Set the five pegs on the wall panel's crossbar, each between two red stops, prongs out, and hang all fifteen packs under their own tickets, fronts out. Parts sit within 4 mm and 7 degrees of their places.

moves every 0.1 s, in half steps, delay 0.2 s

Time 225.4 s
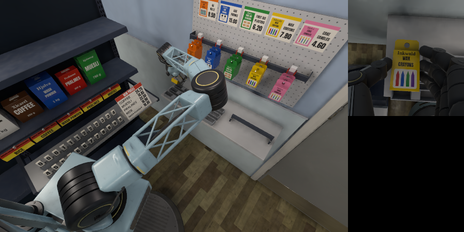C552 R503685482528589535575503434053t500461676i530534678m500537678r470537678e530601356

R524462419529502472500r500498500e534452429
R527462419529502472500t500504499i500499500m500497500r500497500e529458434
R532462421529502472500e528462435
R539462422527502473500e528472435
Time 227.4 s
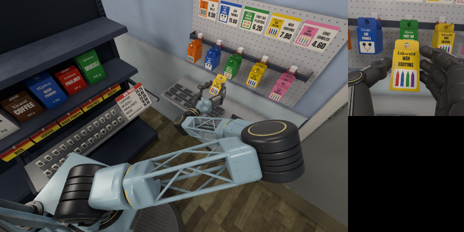C552 R554649413564474573575500434053t500461676i530534678m500537678r470537678e555589293

R590474448530502471500m500498500
R583476456530500471500
R573476472526500476500t500503499m500497500
R567476495516500487500
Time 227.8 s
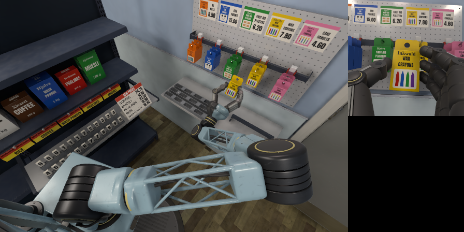C552 R572643402556448565575500434053t500461676i530535678m500537678r470537678e558593283

R556478514508502494500
R541482524
R525490523t500504500i500499500
R512496514499500503500r500497500
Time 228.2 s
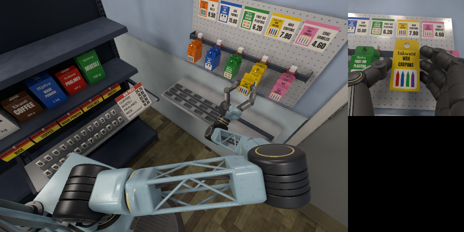C552 R584638401550437559576499435052t500461676i530535678m500537678r470537678e559597282

R502498504
hold
Rt500503499r500498499
Rt500502499i500501500
